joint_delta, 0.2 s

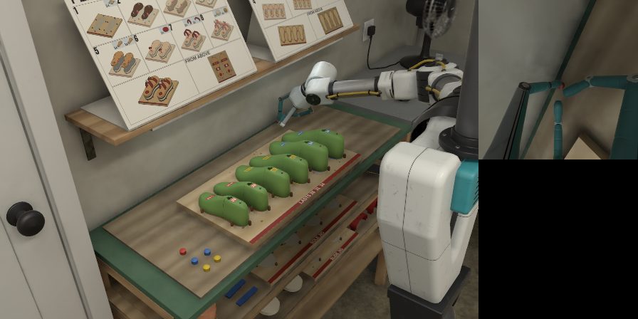R joints 66 62 -78 73 59 -37 -147, 785 -578 23, 66 -9 -74, -74 10 -67, 10, tips 0 2 199, 14 8 146, -14 8 146. Torso joints 319. Base. Camera -147 606 785, 59 -61 -53, -74 -67 -5

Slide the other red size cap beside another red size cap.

R502504501508499495503501t500501500i500500500m500500500 B500500500
